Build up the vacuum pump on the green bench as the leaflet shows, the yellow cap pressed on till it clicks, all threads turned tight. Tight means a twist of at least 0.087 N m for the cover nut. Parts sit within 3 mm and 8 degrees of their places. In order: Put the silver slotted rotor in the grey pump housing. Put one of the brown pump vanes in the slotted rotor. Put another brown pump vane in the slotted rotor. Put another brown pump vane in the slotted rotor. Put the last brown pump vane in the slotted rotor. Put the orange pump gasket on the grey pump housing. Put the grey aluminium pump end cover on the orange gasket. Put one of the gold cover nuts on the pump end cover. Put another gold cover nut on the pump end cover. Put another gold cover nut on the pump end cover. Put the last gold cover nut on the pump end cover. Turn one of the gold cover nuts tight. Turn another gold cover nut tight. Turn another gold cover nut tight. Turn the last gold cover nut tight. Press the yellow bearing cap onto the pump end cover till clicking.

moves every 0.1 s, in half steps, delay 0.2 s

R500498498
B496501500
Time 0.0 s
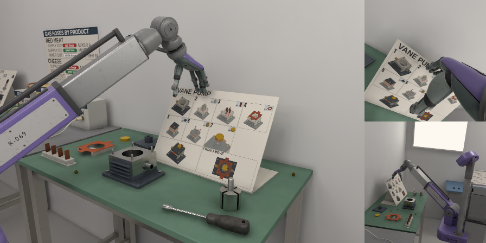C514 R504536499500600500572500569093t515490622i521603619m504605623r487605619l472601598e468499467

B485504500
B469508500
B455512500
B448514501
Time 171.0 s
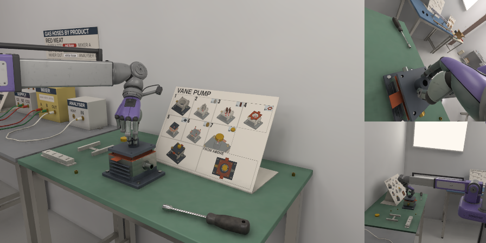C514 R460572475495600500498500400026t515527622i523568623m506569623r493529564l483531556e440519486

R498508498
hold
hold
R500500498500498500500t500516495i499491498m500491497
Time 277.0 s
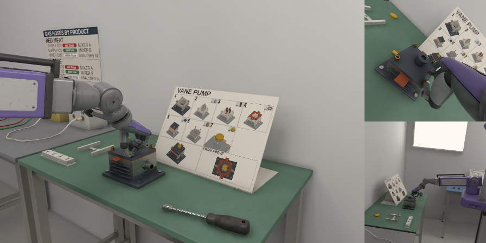C514 R462580459499600500553500585000t513539604i520555602m507532570r492529564l483531556e434526415

Rt505511493i502491495
R495504497500498500500t500499500i500500499r500499500
Ri500501500r500499500
R495504497500498500500r500500499
R497502496500498500500t500498500i500501501r500501500
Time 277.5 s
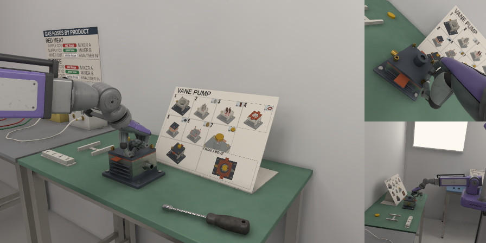C514 R462580458499600501554500584000t513539604i519556602m507532570r492529564l483531556e433526415

R498498498500494500500t500497500i500502501
R498482498498478500500t500494500i499506502m500500502r500500501l500500502
R496466501500458500500t502494500i499508503m500502506r499501507
R491462505500434500500t503496500i499506502m499502509l499501507
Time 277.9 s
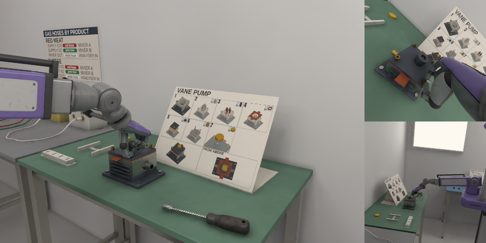C514 R462580458499600501552500585000t513537604i519557602m507532570r493529565l483531556e433526415

R482472513500416500500t503499500i499502501m499502509l500500508
R475486520500404500500m499503508r499501507l499501510
R471494522500400502500t502500500r500500505l500501508
R469498523500400502500m500501503r500501503
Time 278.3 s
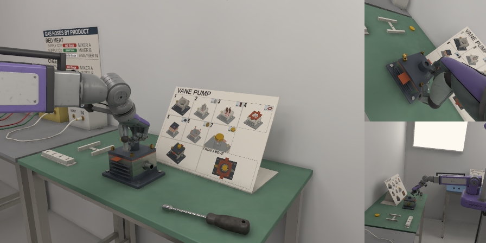C514 R460575460500600499517501598002t516532604i518565605m506534579r492530571l483531562e440521415

R469498523500400502500m500501503r500501502
R467498523500402502500l500501502
R467498523501400504500m500501502
R469498523498402502500m500500502
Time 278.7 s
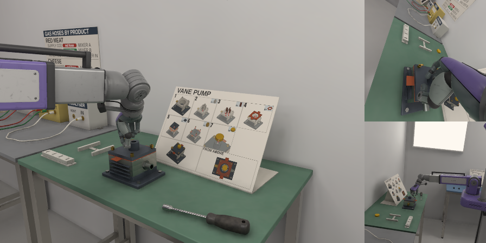C514 R454574464501600499454501589003t518532604i518564605m506536584r492531578l482531569e451521424

R469498523498400502500
R467498523498400502500
R469500521498404502500
R474506518498422502500
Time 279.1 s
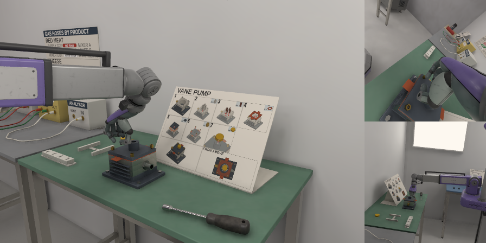C514 R448574469501600500410501543003t518532604i518564605m506536586r491532579l482532570e457521442

R480510513498440500500
R489510506498466500500
R494504501
hold
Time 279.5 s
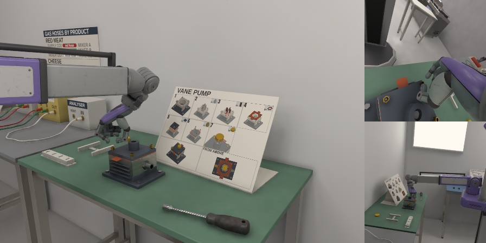C514 R443575472500600500400500492003t518532604i518564605m506536587r491532579l482532570e455522459

hold
R500504498502486500500
R498510498504472497500
R498514498506462497500
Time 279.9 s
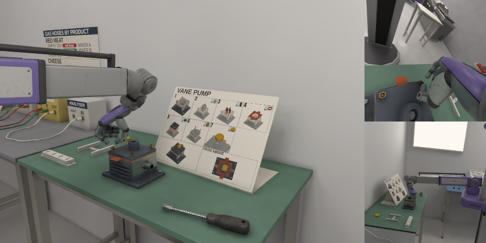C514 R443576473500600499401500485003t518532604i518564605m506536587r491532579l482532570e454523461

R498512498506464497500
R500508498505468495500
R500506498505472495500
hold
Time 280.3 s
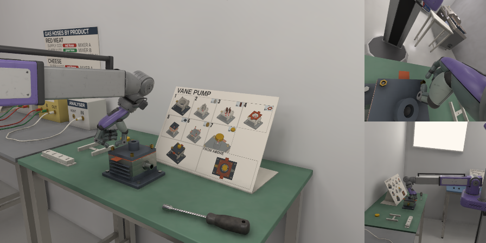C514 R442579473502600503407502463003t518532604i518564605m506536587r491532579l482532570e452525465

R500500498500492498500
hold
R500498498500500500500
hold
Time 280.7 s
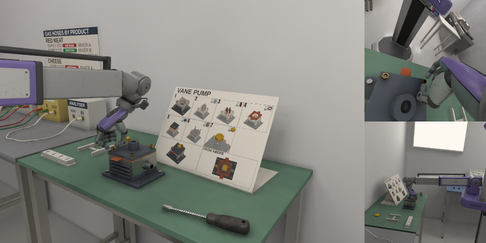C514 R442580473503600505411505454003t518532604i518564605m506536587r491532579l482532570e449525466

hold
Rt500504500i501497500
Rt500505500i501495499
hold
Ri501495499
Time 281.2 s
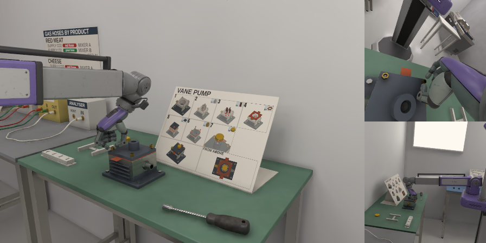C514 R442580473503600504411505454002t518532604i518564605m506536587r491532579l482532570e449525466

Ri501495499
Rt500498500
Rt500501498i500497498r500500499
Rt500502498i500497498m500499498r500499497l500500499
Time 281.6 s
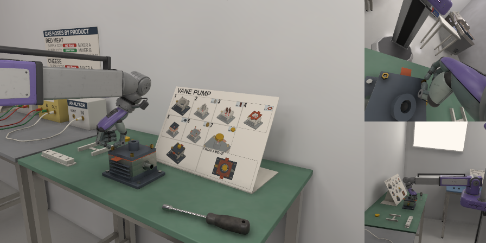C514 R442580473503600504411505454000t518536604i519558604m506536587r491532579l482532570e449525466

R502500498498526502500t500504498i500496497m500499497r500499496l501500498
R504500499495572507500m500499497l501500498
R504500497493612509500r500499497l501500498
R504500497497628507500t501503499i501496499m500500498
R503500495500632502500t501504498i501495498r500499497
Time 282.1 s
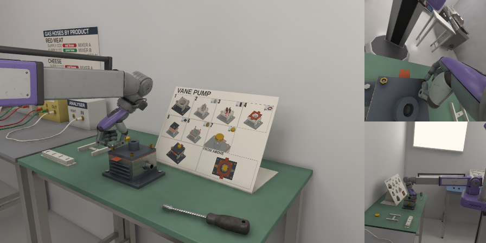C514 R443579473503600502404503471000t517537603i519556603m506535584r491531576l482532568e452525463

R503500495502636500500m500499498l501500499
R501502494502634500500
R501502494502634502500t500506496i501494496m500499498r500500497
R499502492502632500500
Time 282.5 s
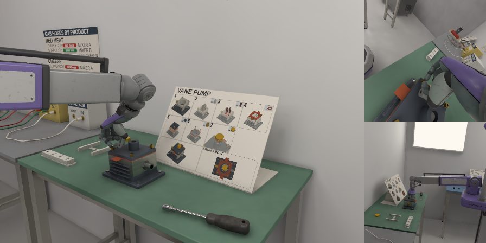C514 R443579473501600499410501543000t518538604i520556603m506535582r492530574l482532567e452526443

R499502492502636500500t501507496i502493496m500500498l501500499
R497502492502628498500
R497502494502620498500t501508495i501491495r500500497
R495502495502614498500t501509495i500490495m500499499l501500499
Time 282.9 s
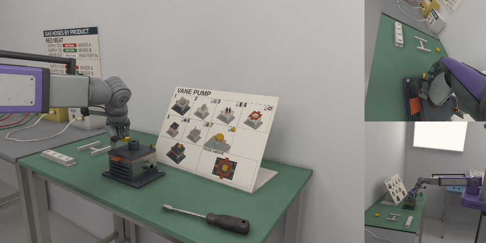C514 R444579472500600499486501599000t518538604i520556603m507534580r492530573l483532565e435525427

R495502495502612498500t501510494i500490494m500499498
R495502497500610498500
R495504497500616498500t502512493i503488493r500500498
R495504497500626498500
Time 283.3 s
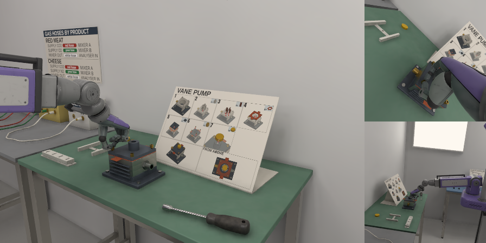C514 R443579472499600500559501581000t518538604i519556603m507534579r492530571l483531563e417525426

R495504497500632498500t502513491i503487492m500500499r500499497l501500499
R496504499498632498500
R496504499498634498500t502514490i503487491m500500498
R496504501498634500500
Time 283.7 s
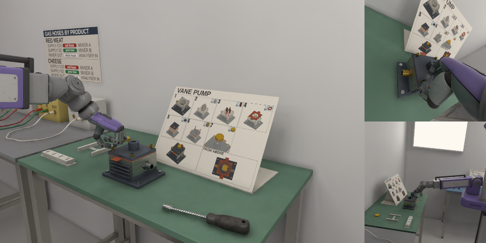C514 R443579471499600501599501514000t518538604i519556603m507533578r492530570l483531563e406525441

R496504501498632500500t501515489i503486490r499500497l501500500
R498504500498634500500
R498504500504632501500t502517488i504485489m500499498l501500499
R498504500510632501500
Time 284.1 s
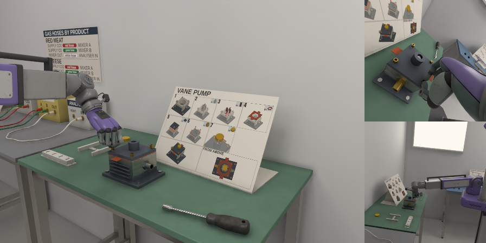C514 R442579472500600501574501433000t518538604i519556603m507534576r492529569l483531562e410526463

R498502500510600499500t502518487i503484488r500500497
R500502498506552499500
Rt502519486i504483488m500500499l501500499
hold
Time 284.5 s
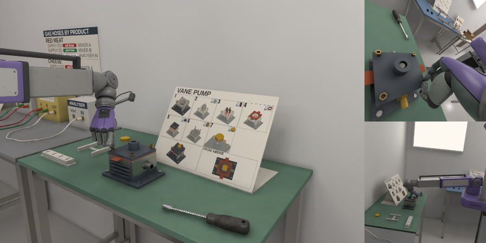C514 R442579472503600505503505400000t518538604i519556603m507533574r492529567l483531560e425525475

Rt503520484i504482487m500500498r500500497
Rt501514490i502488492m500500499r500500499
Rt500504498i501497498m500500501r500500501l500500501
R500504498500498500500t500499500i500501500m500500501r500500501l500500501
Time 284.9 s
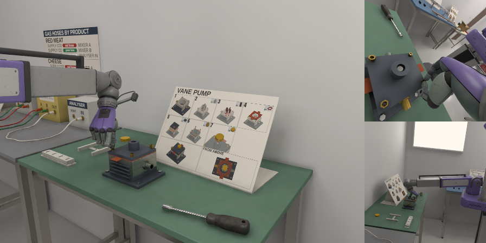C514 R442579472503600506496506400000t518538604i519555603m507533573r492529566l483531559e427525474

hold
R500502498498482500500t500498500i500502501
R502502498490440503500i500502501
R501502496486398504500t500495501i499505502
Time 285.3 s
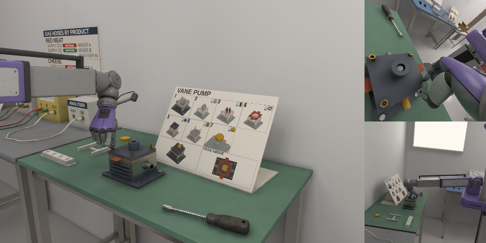C514 R442580472503600506497506400000t518537604i520556602m507533574r493529567l483531559e426525474

R501502496490374501500t500494501i498509502m500501505r499500503l500500502
R501500494496366499500t500496500i498509502m500502508
R501498494500366498500m500501508r499500503l500500506
R503498493500366498500i500501500m500501506r500501503l500500506
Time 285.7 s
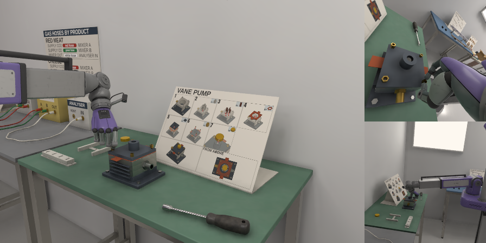C514 R442580472499600501549501413000t518533605i519561604m507533575r492529567l483531560e416526471

R503498495502366498500i500498500m500501505r500501503l500500506
R503498495502366498500r500501503
R503496495502366500500m499501503r500501503l501501503
R502498498502368500500m499501502r500501503
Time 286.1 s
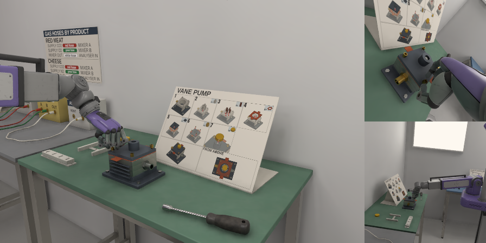C514 R443580472499600499598501481004t518531604i518566605m507534583r492530573l482530566e406526450

R504496497504376499500m500501501r500501503l500501502
R504498499504384499500m500501501r499501502l500501502
R506496499504390499500l500501502
R504498499504388501500l500501502
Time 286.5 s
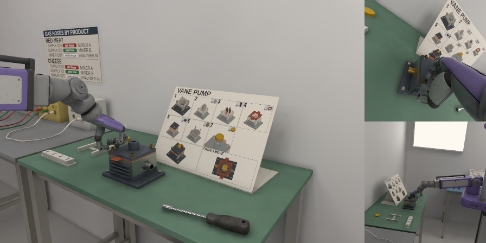C514 R443580472499600498578502562004t518531604i518564605m506535586r492531577l482531568e412525431

R504498501502384502500
R502498502502378502500
R501498504502370502500
R498496502503366504500
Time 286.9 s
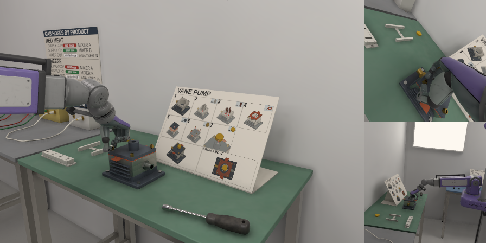C514 R443580472500600498517502598004t518531604i518564605m506536587r491532578l482532570e427525425

R498496502501366504500
R500498500501366504500
R498498500500366502500
R498498500498366502500
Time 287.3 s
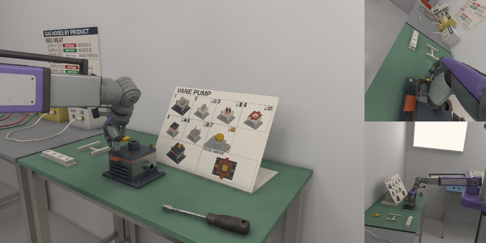C514 R443580473502600499437501578004t518531604i518564605m506536587r491532578l482532570e446526435

R496498501500366500500
R496498499501366496500
R495498497505388493500
R497496496503434495500
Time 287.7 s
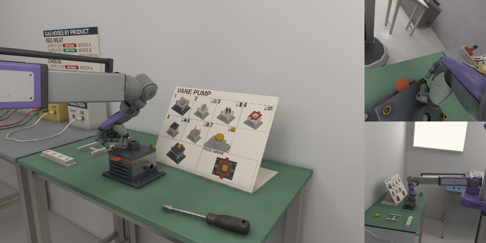C514 R443580473502600501400501502004t518531604i518564605m506536587r491532578l482532570e454526456

hold
hold
hold
Rt500503500i501497500
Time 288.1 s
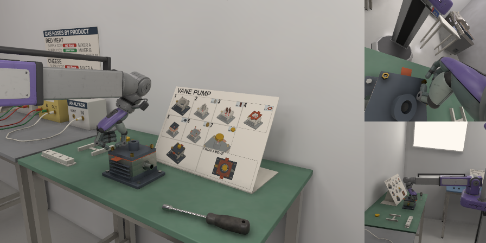C514 R442580473503600505412505454004t518531604i518564605m506536587r491532578l482532570e450525466

Rt500505500i501495499
hold
Ri500495499
Ri500495499
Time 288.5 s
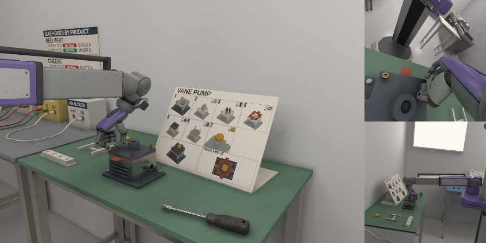C514 R442580473503600505412505453000t518534604i519561604m506536587r491532578l482532570e449525466

Rt500499500
Rt500501498i501497498
Rt500502498i501497498m500500498r500499498l501500499
R502498498498522500500t500504498i501496497m500499497r500499497l501500498
R502498500495566505500m500499497r500499496
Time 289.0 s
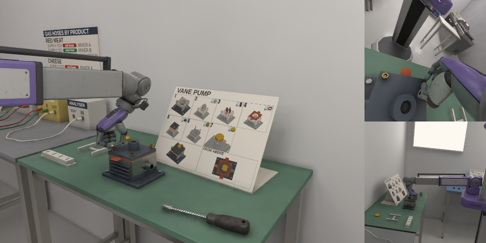C514 R442580473503600505412505454000t518536604i519557603m506536587r491532578l482532570e449525466

R504500499493608509500t500503499m500499497l501500498
R506500497497628507500i500497499
R503500495499634504500t500503499i500496499r500499498
R501502496500636502500t500504498i501495498m500499499r500499497l501500499
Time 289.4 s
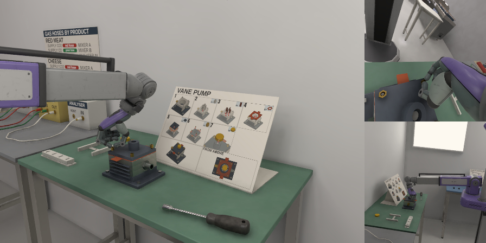C514 R443580473502600501401502487000t518537603i520556602m506535584r491531576l482532568e454526460

R501502494502636502500
R501502494502632500500
R499502494502632498500
R499502492500634498500t501505497i501494497m500500498r500500498l501500500
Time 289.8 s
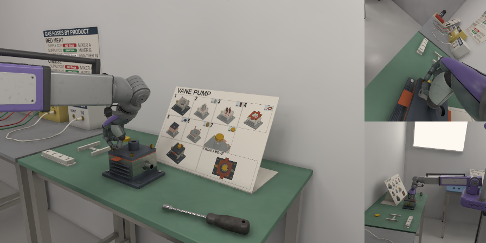C514 R444580473500600499435500576000t517537604i520556603m506534582r491530574l482532566e450526439

R497502492502630498500
R497502494502622498500t501506496i501493496l501500499
R495502495502614498500t501508496i501492496r500500498
R495504495502610498500
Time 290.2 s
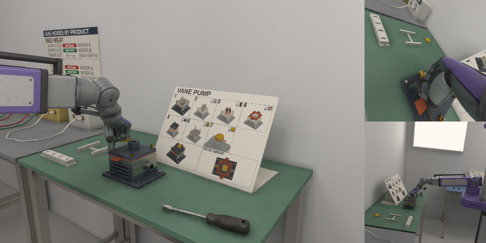C514 R444580472499600499515501599000t518538604i520556603m506534580r491530573l482531565e431525426

R495504497500612498500t502509495i502491495m500500499r500500498
R493504497500618498500
R493504497500624498500t502510494i502489494m500499498r500500497l501500499
R494504499500630498500
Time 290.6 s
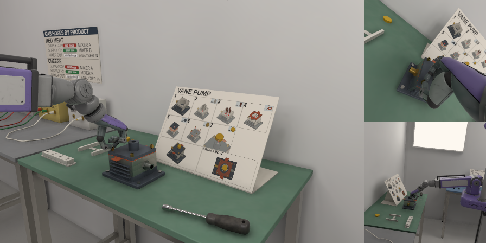C514 R443580471498600500577501563000t518538604i519556603m506534580r492530572l482531564e414525428

R494504501498634498500t502512493i502488493m500499498
R494504503498634498500
R494504503498632498500t501513492i502487492r500499498l501500500
R496504503498632500500t502514491i503487491m500500499r500499497l501500499
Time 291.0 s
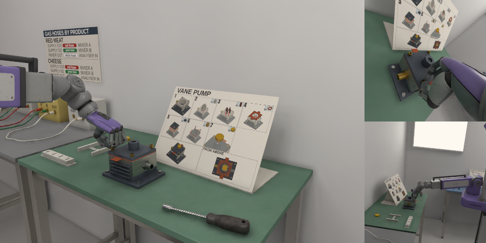C514 R443580471499600501599501483000t518538604i520556603m506533578r492530570l483531563e406525445

R496504503498634500500
R498504502502634502500t502515490i503486490m500500498
R498504502508632501500
R498504502510602501500t502516489i503485489r500500498l501500500
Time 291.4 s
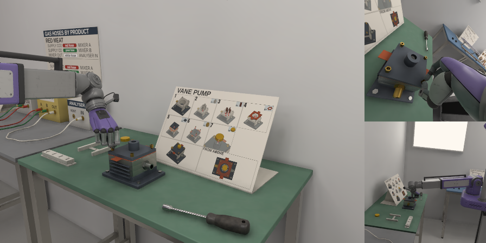C514 R442580472501600502551501414000t518538604i519556603m507533577r492529569l483531561e413526468

R500504500506556501500
Rt502517488i503484489m500500499r500500497l501500499
Rt502518487i503484488m500500498
hold
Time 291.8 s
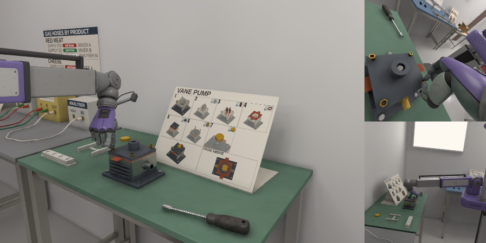C514 R442580472503600506497506400000t518538604i520555603m507533575r492529568l483531561e426525475

R500504498500500500500t501514491i502488492
Rt500504498i500496498m500500501r499500500
R500504498500498500500t500499500i500501500r500500501l500500501
hold
R500502498498486500500t500498500i500501501
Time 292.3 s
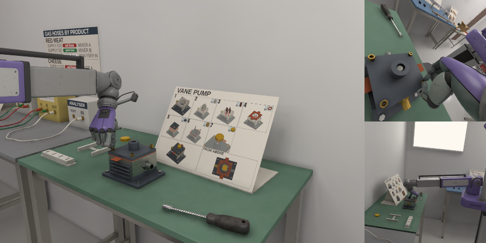C514 R442580472503600506496506400000t518538604i519556603m507533574r492529567l483531560e427525475

R502502498492444501500i500502501
R502502498488400504500t500496501i499505502
R501502496490374501500t500494501i499509503m500501503r500500503l500500502
R503502495494368499500t499496501i498509503r499500505l500501504
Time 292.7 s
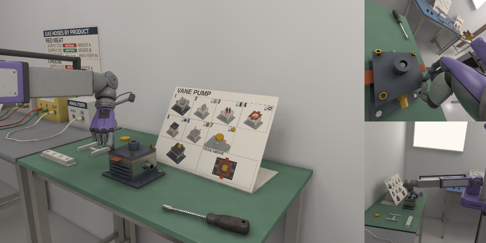C514 R442580472501600504518503402000t518536604i520557603m507533575r492529568l482531560e424526474

R503500493498366498500t499498500i498508502m500500507r499500505l500501508
R503498493500366498500i499501500m500502509r499501503
R503496493502364500500i500498499m500501506r500501503l500501505
R503496495502364500500r500501502l500501503
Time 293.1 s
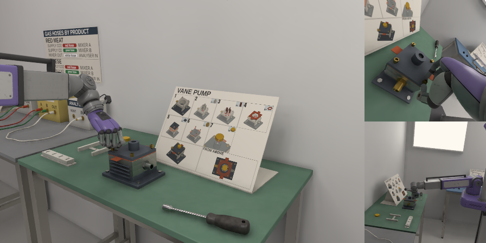C514 R442581472499600499586501448004t517531605i518567606m507534580r492529573l482531566e410527462

R504496497502366500500m500501503r500501502
R502498498504370497500r500501502l500501502
R504498497504374499500
R504498497504382499500
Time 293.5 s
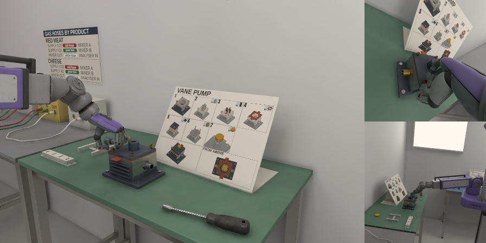C514 R443580472498600498595502533004t517531604i518564605m507535585r492531577l482532569e407526440

R504496499504386499500
R504498499504390499500
R504498501504386501500
R505498503502378502500
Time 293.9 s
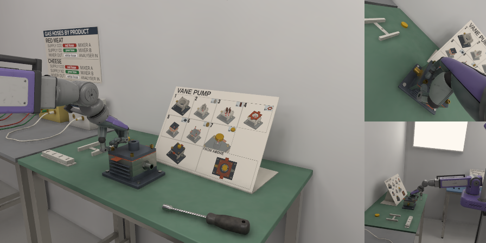C514 R443580472500600498545502589004t517531604i518564605m507536587r492531578l482533570e418526426

R503496504502370502500
R500496502502366502500
R498498502501368504500
R498498500501366504500
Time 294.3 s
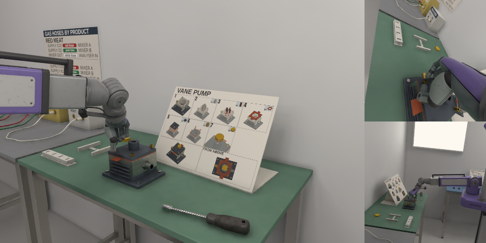C514 R443580473501600499468501595004t517531604i518564605m507536587r492531578l482533570e436526428

R498498500498366502500
R498498500498366502500
R498498500500366500500
R496498499503366495500
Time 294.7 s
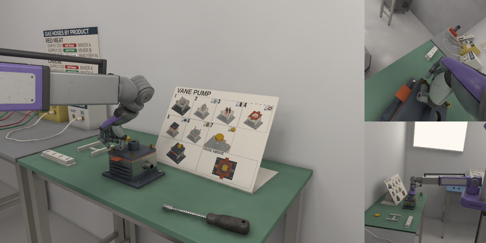C514 R443580473501600500407501537004t517531604i518564605m507536587r492531578l482533570e452526444

R495498497505384493500
R495496497501428494500
R499496496500470498500
hold
